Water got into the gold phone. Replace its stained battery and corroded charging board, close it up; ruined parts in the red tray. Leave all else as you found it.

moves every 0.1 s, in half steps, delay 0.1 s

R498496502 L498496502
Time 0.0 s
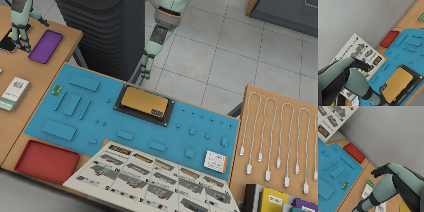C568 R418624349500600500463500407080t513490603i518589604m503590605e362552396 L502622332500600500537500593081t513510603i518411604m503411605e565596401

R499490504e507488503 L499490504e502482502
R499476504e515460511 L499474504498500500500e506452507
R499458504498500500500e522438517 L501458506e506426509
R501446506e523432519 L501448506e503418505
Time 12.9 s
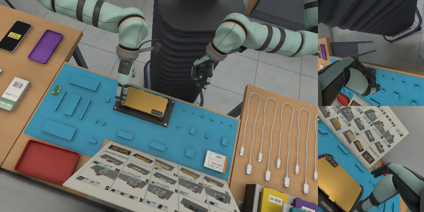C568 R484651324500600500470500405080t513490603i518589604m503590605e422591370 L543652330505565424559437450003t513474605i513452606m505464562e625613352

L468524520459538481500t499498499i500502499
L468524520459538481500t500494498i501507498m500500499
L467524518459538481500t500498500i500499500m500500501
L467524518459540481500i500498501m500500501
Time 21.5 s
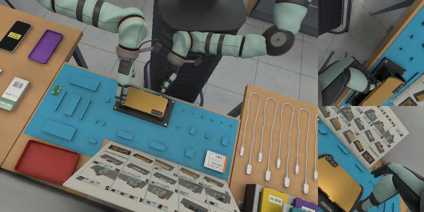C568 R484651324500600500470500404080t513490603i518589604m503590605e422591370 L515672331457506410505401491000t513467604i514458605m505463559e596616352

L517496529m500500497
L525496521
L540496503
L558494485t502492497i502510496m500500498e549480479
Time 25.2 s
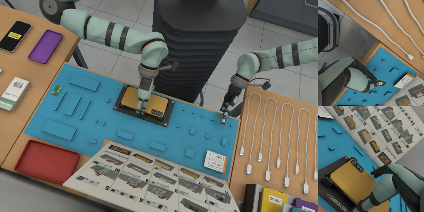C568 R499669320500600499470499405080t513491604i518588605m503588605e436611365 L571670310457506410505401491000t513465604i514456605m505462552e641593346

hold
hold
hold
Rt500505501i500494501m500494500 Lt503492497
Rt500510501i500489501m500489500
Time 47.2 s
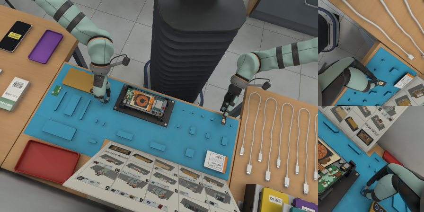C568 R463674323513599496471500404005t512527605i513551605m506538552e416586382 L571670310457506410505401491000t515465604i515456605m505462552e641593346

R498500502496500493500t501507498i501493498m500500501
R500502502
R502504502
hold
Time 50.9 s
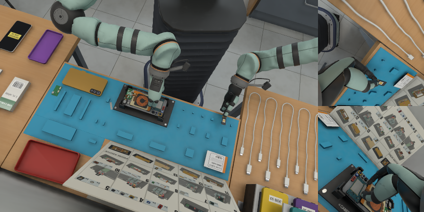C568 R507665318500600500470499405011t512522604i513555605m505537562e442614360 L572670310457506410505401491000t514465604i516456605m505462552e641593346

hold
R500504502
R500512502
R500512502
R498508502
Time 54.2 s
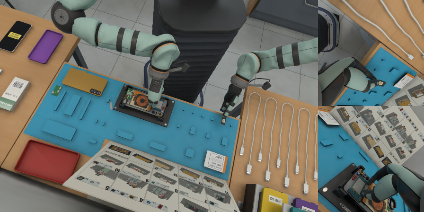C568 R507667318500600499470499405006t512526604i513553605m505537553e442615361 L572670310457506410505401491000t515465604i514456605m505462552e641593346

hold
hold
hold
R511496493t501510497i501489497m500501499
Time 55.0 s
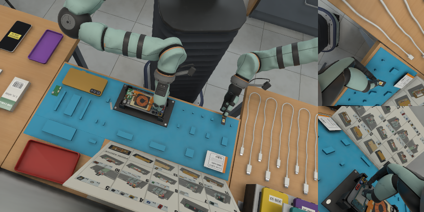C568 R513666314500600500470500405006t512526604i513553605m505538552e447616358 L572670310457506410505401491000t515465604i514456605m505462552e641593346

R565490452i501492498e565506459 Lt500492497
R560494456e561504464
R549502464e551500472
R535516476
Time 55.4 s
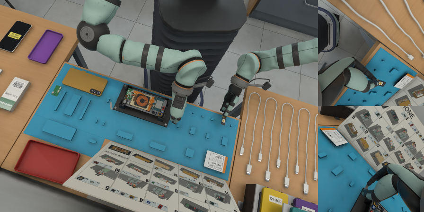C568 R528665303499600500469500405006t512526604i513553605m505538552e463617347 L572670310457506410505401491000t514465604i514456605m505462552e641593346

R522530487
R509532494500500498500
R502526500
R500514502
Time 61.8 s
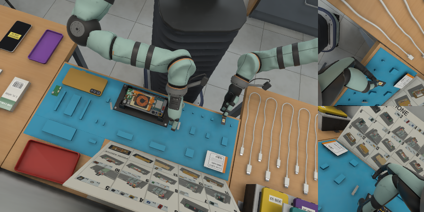C568 R523664304521598494470500405033t513508595i513570594m505536562e450614353 L572670310457506410505401491000t513466604i514456605m505462552e641593346

R418496553497500488500t500500497i500499497m499500500e410468557
R414498556499500486500t500500499i500498499m499500500e410460565
R419504551499502488500t500509498i501492498m500500498e420454565
R428508545500502490500t500498498i500502498m500500501e437456559
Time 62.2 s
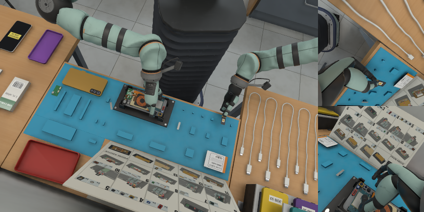C568 R507664314529595492470501405028t513511594i513567594m505536562e435608363 L571670310457506410505401491000t513466604i514456605m505462552e641593346

R450518534498500492500t500503498i500498498m501500500e461472544
R474528520t499494497i499506498m500500502
R492518508t499496499i499504499
R498504502
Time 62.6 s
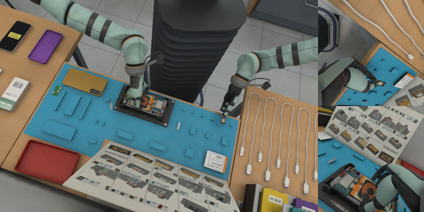C568 R498669320533594491470502405027t513512591i513567591m505536562e425603373 L571670310457506410505401491000t513466604i514456605m505462552e641593346

Rt500498500i500502500
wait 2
R500498502
R500502502
R500506502
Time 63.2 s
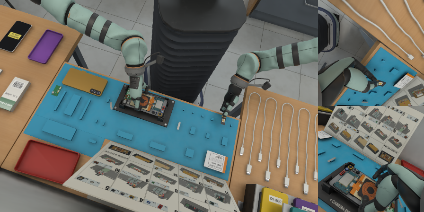C568 R498669320533594491470502405030t513510591i513569591m505536563e425603373 L571670310457506410505401491000t513466604i514456605m505462552e641593346

R500508502
R502508502
R502504502
hold
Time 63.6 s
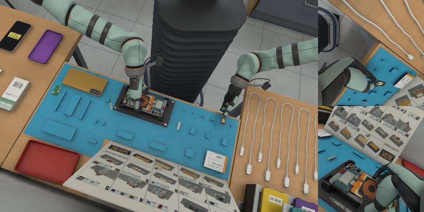C568 R498671320533594491470502405030t513510591i513569591m505536563e426604374 L571670310457506410505401491000t513466604i514456605m505462552e641593346

hold
Rt500504499i500495500
hold
R500500502t500503500i500499500
Rt500504500i500497500m500500499
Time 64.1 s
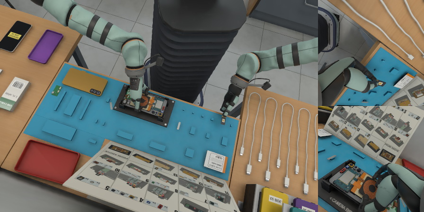C568 R498671320533594491470502405026t513512591i513567591m505536563e426604374 L572670310457506410505401491000t513466604i514456605m505462552e641593346

Rt501507499i501494499m500500497
Rt501509498i501491498 Lt502491497i502509497
Rm500500497
Rm500500497
hold
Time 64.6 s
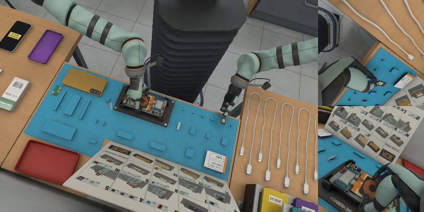C568 R498671320533594491470502405026t513513591i513567591m505537559e426604374 L572670310457506410505401491000t513465604i515456605m505462552e641593346

Rm500500497
R500498500
hold
R500496500t500509498m501500498
hold
R500494500
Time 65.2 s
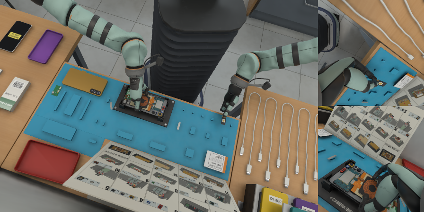C568 R498671320533594491470502405026t513513591i513567591m506537555e426604374 L572670310457506410505401491000t513465604i515456605m505462552e641593346

Rm500501498
R500492500
hold
hold
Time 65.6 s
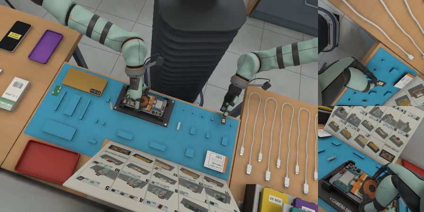C568 R498671320533594491470502405026t513513591i513567591m506538553e426604374 L572670310457506410505401491000t513465604i515456605m505462552e641593346

hold
Rt500505499i500495499
Rt500501500i500499500
R500498502t499499500i500501500
Rt499498500i500502500
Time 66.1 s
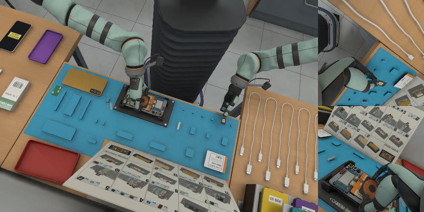C568 R498671320533594491470502405027t513512591i513567591m506538553e426604374 L572670310457506410505401491000t513465604i515456605m505462552e641593346

Ri500503500
Rt501498500m500500502
Rt501498500m500499505
Rm500500505
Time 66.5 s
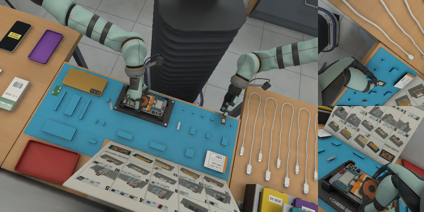C568 R498671320533594491470502405030t512510591i513569591m506537554e426604374 L571670310457506410505401491000t513465604i515456605m505462552e641593346

Rm500500505
Rm500500505
hold
R500494502
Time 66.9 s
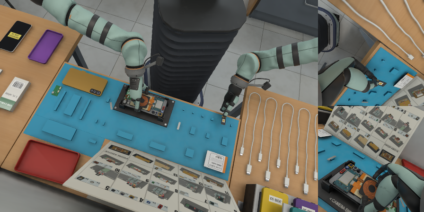C568 R498671320533594491470502405031t513509591i513570591m506537561e426604374 L571670310457506410505401491000t513465604i515456605m505462552e641593346

R500492502
R500490502 Lt503492497
R500492502501500504500
R500494502504498507500
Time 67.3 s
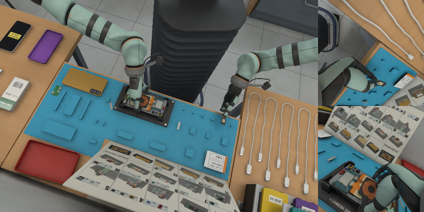C568 R498670320533594491470502405031t513509591i513570591m506537562e426603373 L571670310457506410505401491000t514465604i515456605m505462552e641593346

R500496502505498513500
R500498502506500517500
R498496502506500519500
R498496502507500521500
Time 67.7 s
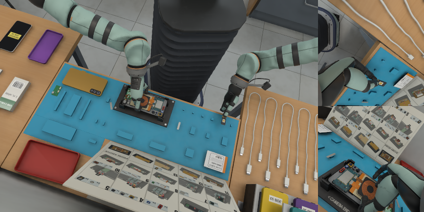C568 R497670320523597495470503405031t513509591i513570591m506537562e428604370 L571670310457506410505401491000t514465604i515456605m505462552e641593346

R498498502507500521500
R498498502506500519500e517506478
R500498502506500517500
R500496502506500517500
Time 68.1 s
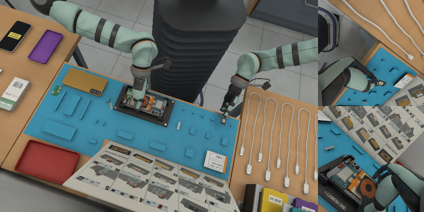C568 R496670321508600500470503405031t513509591i513570591m506537562e432606366 L572670310457506410505401491000t514465604i515456605m505462552e641593346

R498496502505498511500
hold
R500498502500500502500
hold
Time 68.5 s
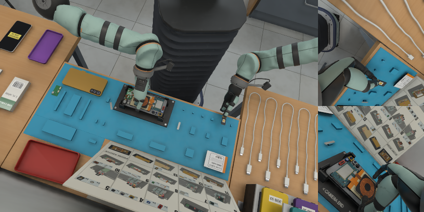C568 R496670321501600503470503405031t513509591i513570591m506537562e433607365 L572670310457506410505401491000t514465604i515456605m505462552e641593346

hold
R500502502
R500506502500498500500
R500506502
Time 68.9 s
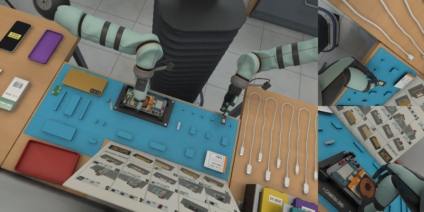C568 R496670321501600503470503405031t513509591i513570591m506537562e433607365 L572670310457506410505401491000t514465604i515456605m505462552e641593346

R500504502
R500502502
hold
hold
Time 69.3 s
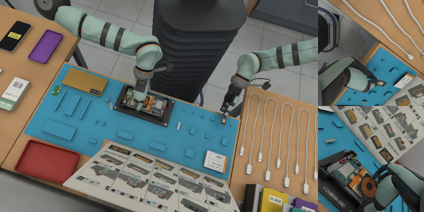C568 R496671321501600503471503404031t513509591i513569591m506537562e433608365 L572670310457506410505401491000t514465604i515456605m505462552e641593346

Rt500504499i500495501
hold
hold
Ri500499500
Rt500504500i500498500m500500498
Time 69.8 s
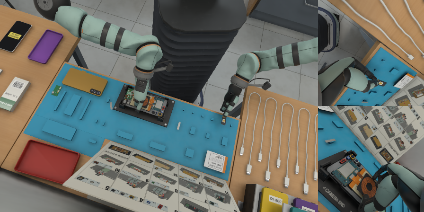C568 R496671321501600503471503404027t513512591i513567591m506537561e433608365 L572670310457506410505401491000t514465604i515456605m505462552e641593346

Rm500500497
Ri500497500
Rt500504499m500500497
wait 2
Rm500500498
hold
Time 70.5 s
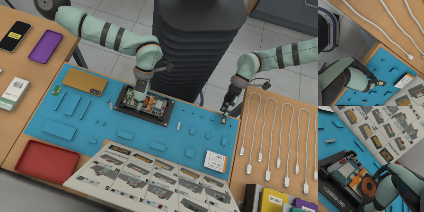C568 R496671321501600503471503404027t513513591i513567591m506537556e433608365 L572670310457506410505401491000t514465604i515456605m505462552e641593346

hold
R500498502
R500496502
R500494502
R500492502
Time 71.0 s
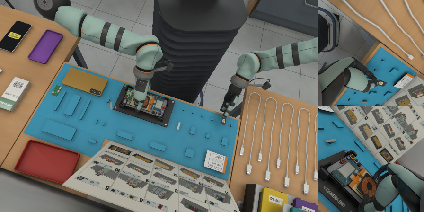C568 R496671321501600503471503404026t513513591i513567591m506537556e433608365 L572670310457506410505401491000t514465604i515456605m505462552e641593346

R500490500
R500490500
hold
Rt500502500i500498500
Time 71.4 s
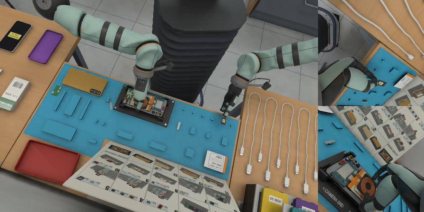C568 R496670321501600503471503404022t513516590i513564591m506537556e433607365 L572670310457506410505401491000t514465604i515456605m505462552e641593346

R500496502t500502500
Rt500498500m499500507
Rt500498500i500501500m500499506 Lt501493497i500511495
Rm500500505
R500498502500500498500t500496500i500505500
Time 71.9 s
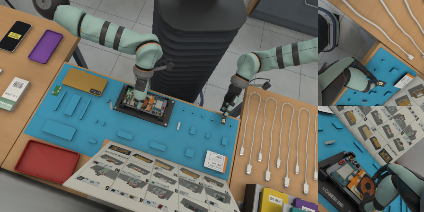C568 R496670321501600503471503404022t513515590i514564591m505536562e433607365 L572670310457506410505401491000t514466604i514457605m505462552e641593346

R500498502499500494500t499495501 Lt501491497i501508497
R502496502496500491500t500496500
R502496500495500489500t500498500i499502500
R502498500495500487500
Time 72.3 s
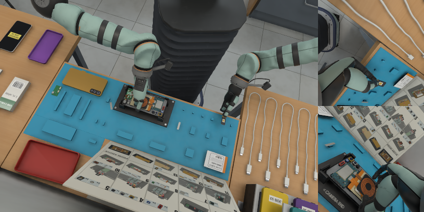C568 R496670320507600501471503404029t513511591i513568591m505537562e431606366 L572670310457506410505401491000t514465604i514456605m505462552e641593346

R502498502495500487500 Li502510496
R502498502495500489500
R502498502495500487500
R502498502495500487500
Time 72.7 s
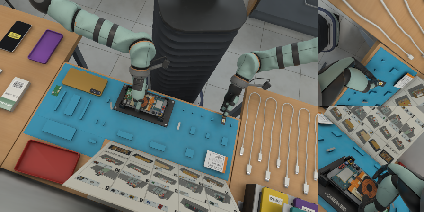C568 R497670320517599498472503404029t513511591i513569591m505537562e429605369 L572670310457506410505401491000t514465604i514456605m505462552e641593346

R502498500495500487500
R502498500495500487500
R502498502497500486500
R500498502497502488500
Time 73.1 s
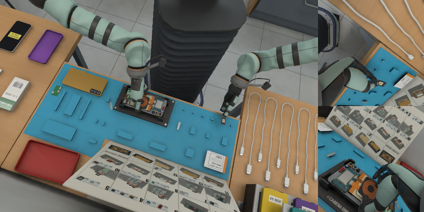C568 R498670320527596495472503404029t513511591i513569591m505537562e427604372 L571670310457506410505401491000t514465604i514456605m505462552e641593346

R500498500495502489500
R502498500496500491500
hold
R500498502500500498500
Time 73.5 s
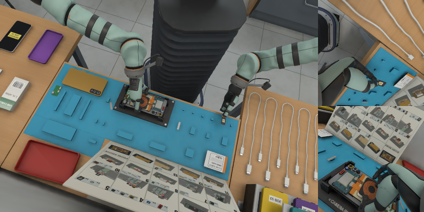C568 R498670320533594493472503404029t513511591i513569591m505537562e426603374 L571670310457506410505401491000t514465604i514456605m505462552e641593346

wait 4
R502496502
hold
R502498500
hold
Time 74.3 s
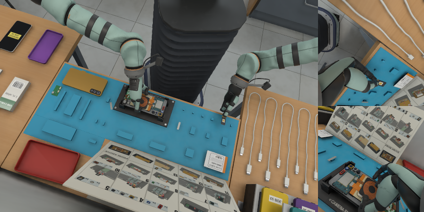C568 R498670319533594493471503404029t513511591i513569591m505537562e426603374 L571670310457506410505401491000t514465604i514456605m505462552e641593346

hold
R501498504
R501502506498500500500
R503502503
R502502502
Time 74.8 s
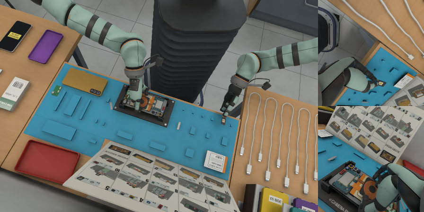C568 R498671320533594492471502404029t513511591i513569591m505537562e426604374 L571670310457506410505401491000t514465604i514456605m505462552e641593346

R500500502
hold
hold
R501498504
Ri500500501
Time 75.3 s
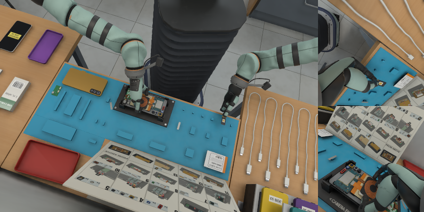C568 R498671320533594492471502404029t513511591i513569591m505537562e426604374 L572670310457506410505401491000t514465604i514456605m505462552e641593346

R501498504
R501498506i500499501
hold
hold
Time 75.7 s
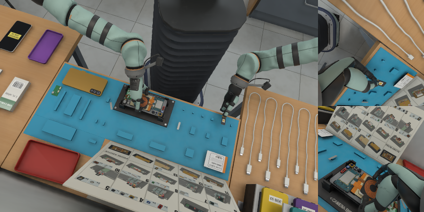C568 R498671320533594492471502404029t513511591i513569592m505537562e426605375 L571670310457506410505401491000t514465604i514456605m505462552e641593346

hold
Ri500499500
R503498503 Lt500492497
R503498505
R501498506
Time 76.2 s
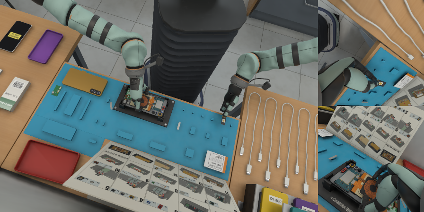C568 R499671321533594492471502404029t513511591i513568591m505537562e426605375 L571670310457506410505401491000t514465604i514456605m505462552e641593346

R501498506
hold
hold
hold
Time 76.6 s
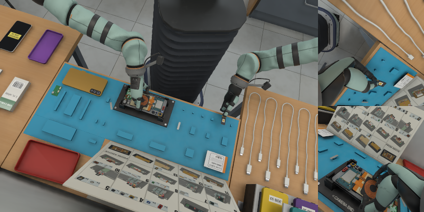C568 R499671321533594492471502404029t513511591i513568591m505537562e426605375 L571670310457506410505401491000t513465604i514456605m505462552e641593346

hold
R500498500
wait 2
Ri500501500
hold
Ri499501500
R500496500i499501500
R500494500500498500500e498490492
R496496501500492500500
R492496502500486500500
